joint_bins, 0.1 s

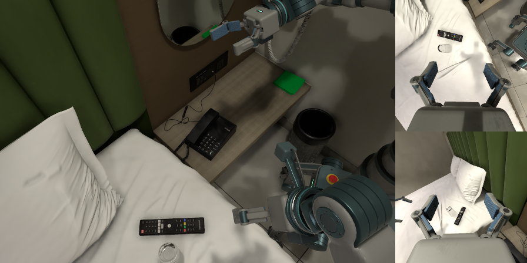R joints 78 31 -62 118 36 -40 -119, 552 76 639, 59 80 -12, 74 -59 -33, 96. L joints -7 74 50 138 -86 100 -16, 351 385 552, 40 -14 -91, -77 -59 -25, 96. Torso joints 231. Base. Camera 379 589 1106, 23 -49 -84, -92 -40 -3

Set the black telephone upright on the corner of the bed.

124 127 131 130 128 122 137 218 128 132 124 122 134 123 125 236 128 128 128 128
